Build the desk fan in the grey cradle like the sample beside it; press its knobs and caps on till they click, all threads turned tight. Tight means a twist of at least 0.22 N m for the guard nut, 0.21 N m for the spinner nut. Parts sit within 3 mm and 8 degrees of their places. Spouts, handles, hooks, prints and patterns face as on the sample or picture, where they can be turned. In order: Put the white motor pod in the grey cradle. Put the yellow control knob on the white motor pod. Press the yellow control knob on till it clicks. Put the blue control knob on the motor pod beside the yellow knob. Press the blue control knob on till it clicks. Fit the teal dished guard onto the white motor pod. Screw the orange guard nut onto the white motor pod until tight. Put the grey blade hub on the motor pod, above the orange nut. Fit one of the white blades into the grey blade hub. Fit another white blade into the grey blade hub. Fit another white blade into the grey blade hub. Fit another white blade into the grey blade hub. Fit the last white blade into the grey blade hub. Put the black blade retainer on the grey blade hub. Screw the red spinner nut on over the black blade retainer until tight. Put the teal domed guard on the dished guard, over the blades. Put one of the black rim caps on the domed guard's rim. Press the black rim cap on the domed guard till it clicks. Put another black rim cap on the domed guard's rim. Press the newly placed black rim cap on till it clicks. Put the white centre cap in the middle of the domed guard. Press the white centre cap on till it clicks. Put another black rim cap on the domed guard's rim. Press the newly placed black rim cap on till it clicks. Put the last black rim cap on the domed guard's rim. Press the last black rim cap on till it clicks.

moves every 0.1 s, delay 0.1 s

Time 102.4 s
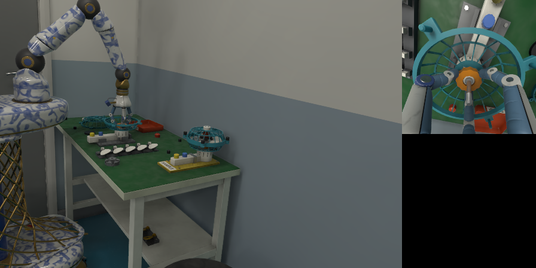C515 R408601642500600500468500595044t500470646i526515646m474515646e375469615

R500500501500552500500
R500500501500552500500
R500500500500551500500
R500500501500551501500
R500500500500552500500
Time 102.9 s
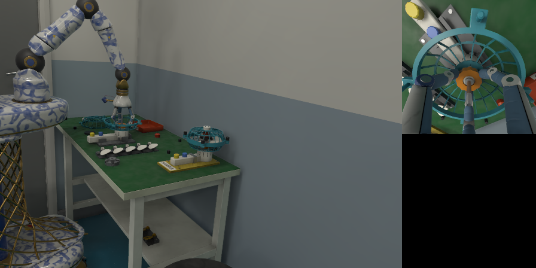C515 R408602642500600500561500579044t500470646i526515646m474515646e371468624

R500500500500552500500
R500500500500552500500
R500500500500552500500
R500500500500552500500
R500500500500552500500
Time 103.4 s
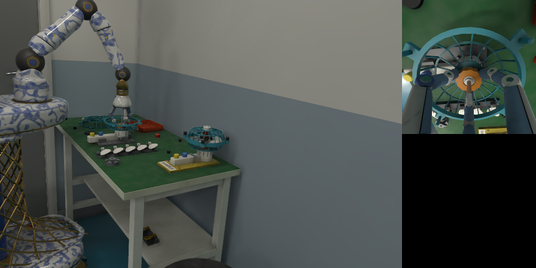C515 R408602642500600501598500481044t500470646i526515646m474515646e366469633

R500500500500552500500
R500500500500552500500
R500500500500552500500
R500500500499551500500
R500500500499551500500
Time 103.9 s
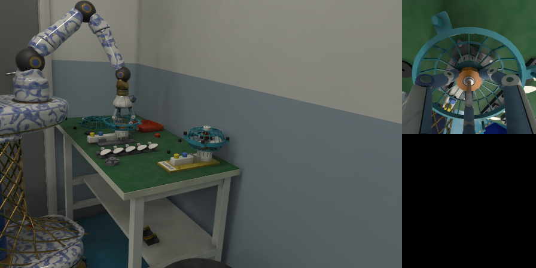C515 R408602642500600501547501411044t500470646i526515646m474515646e363471640

R500500499500552500500
R500500499500552500500
R500500500500552500500
R500500500499552500500
R499500500499552500500
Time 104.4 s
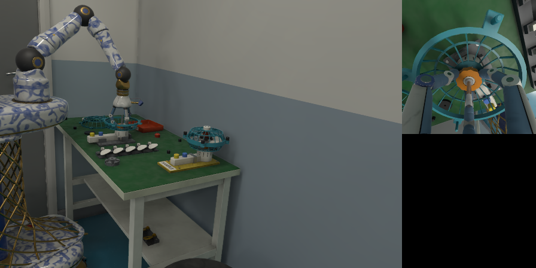C515 R408602642500600501451501413043t500470646i526515646m474515646e358475649

R499500500500552500500
R499500499500552500500
R500500499499548500500
R500500500499530500500
R500500500500510500500
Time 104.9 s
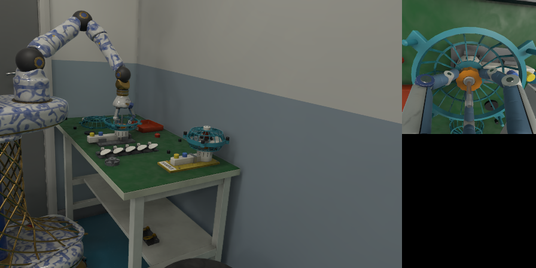C515 R408602642500600500401500489043t500471646i526515646m474515646e353482658

hold
hold
R500499500500499500500t500511497i486492495m514492495
R500499500500496500500t500501500i499500500m501500500
R500499500500490500500t500499500i501500500m499500500
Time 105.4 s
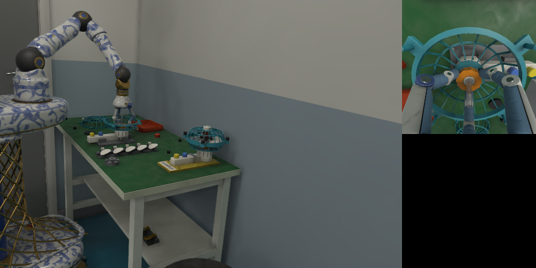C515 R408602642500600501401500489044t500470646i526515646m473515646e353482658

R500498500500481500500t500499500i501500500m499501500e500497497
R500498500500466500500t500498500i501500500
R499498500500453500500t500497500i502501500m499502500
R500498500500447500500t500493500i506503500m495503500
R500499500500446500500i506503500
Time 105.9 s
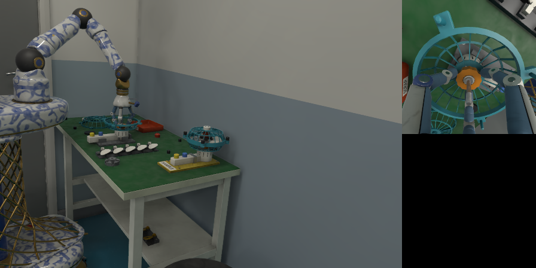C515 R408601642500600500432500427054t500465647i530518647m470518647e355477653

R500500500500446500500
R500500500501446500500i502501500
R500499500501446500500
R500499500500446500500
R500500500500446500500
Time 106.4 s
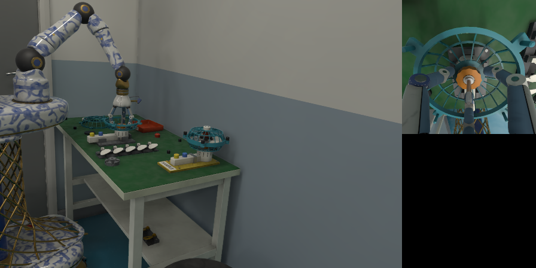C515 R408601642500600501527500404062t500461647i534520647m467519647e360472643

R500500500500446500500
R500499500500447500500
R500500500500446500500
R500500500500446500500
R500500500500446500500
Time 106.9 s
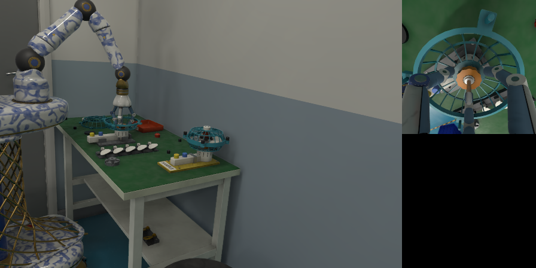C515 R408601642500600500594500465062t500461647i534520647m466519647e364470636

R500500500500447500500
R500500500500447501500
R500499500500446500500
R500499500500446500500
R500500499500447500500
